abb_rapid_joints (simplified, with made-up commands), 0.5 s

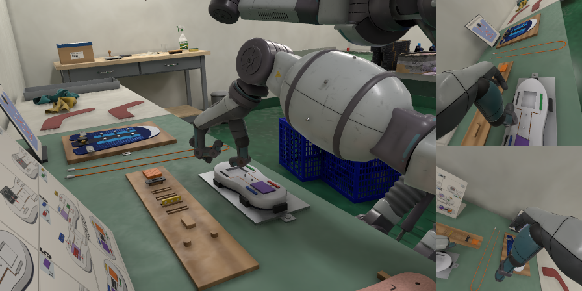R joints 126 48 -56 118 -105 107 -119, 654 -171 439, 0 0 -100, 100 0 0, 119, tips 21 -14 152, 30 130 154, 6 130 155. L joints 78 46 -53 126 52 -74 24, 628 61 60, 1 -1 -100, -74 67 -2, 25, tips 24 -27 134, 25 -89 135, 9 -54 92. Torso joints 377. Camera 795 776 351, -21 -92 -32, -97 24 -7
T_ROB_R: MoveAbsJ [125.7,48.4,-56.1,118.1,-105.3,106.5,-118.7], v10, fine, tool0;
T_ROB_R: g_MoveTo 119.0;
T_ROB_R: Set_thumb [21.3,-13.6,151.9];
T_ROB_R: Set_index [30.0,129.6,153.6];
T_ROB_R: Set_middle [5.7,130.2,154.5];
T_ROB_L: MoveAbsJ [78.2,45.6,-53.0,125.7,52.3,-73.7,24.3], v10, fine, tool0;
T_ROB_L: g_MoveTo 24.9;
T_ROB_L: Set_thumb [23.7,-26.7,133.7];
T_ROB_L: Set_index [24.7,-89.5,135.5];
T_ROB_L: Set_middle [8.9,-54.5,92.4];
Set_torso [377.4];

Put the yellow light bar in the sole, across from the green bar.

T_ROB_R: MoveAbsJ [125.6,48.4,-56.1,118.1,-105.3,106.5,-118.8], v10, fine, tool0;
T_ROB_L: MoveAbsJ [78.5,39.9,-52.0,121.3,35.1,-87.1,48.6], v150, fine, tool0;
T_ROB_L: g_MoveTo 24.3;
T_ROB_L: Set_thumb [23.8,-26.6,133.7];
T_ROB_L: Set_index [24.6,-88.9,135.4];
T_ROB_L: Set_middle [8.9,-54.6,92.3];
